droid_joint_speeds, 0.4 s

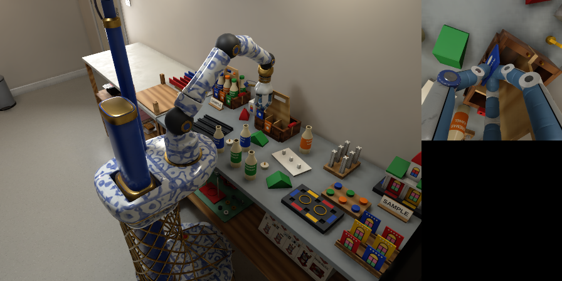R joints 0 42 9 83 -6 59 10, 582 56 138, -5 1 -100, 100 0 -5, 0, tips 0 -10 147, 6 5 146, -5 5 146. Torso joints 593. Base. Camera -421 -855 947, 47 64 -60, 79 -62 -4

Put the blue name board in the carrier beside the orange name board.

[-0.03, -0.01, -0.02, 0.05, -0.03, -0.06, 0.03, 1.00, 0.000, 0.000, 0.000, 0.000, 0.000, 0.000, 0.000, 0.000, 0.000, 0.000, 0.000, 0.000, 0.000]
